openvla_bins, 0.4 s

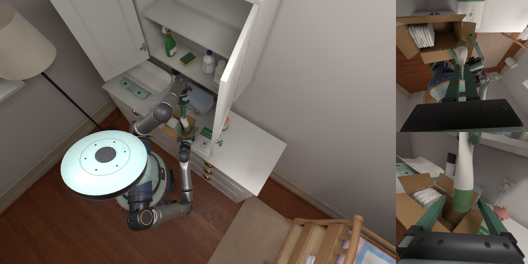R -72 -28 1270, 4 -78 63, 98 -8 -16, 80. L -94 -98 1172, 0 82 58, 88 27 -39, 10. Camera 2202, -1 -43 -90

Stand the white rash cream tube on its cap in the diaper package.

127 160 103 128 128 128 255 127 127 129 130 129 130 26
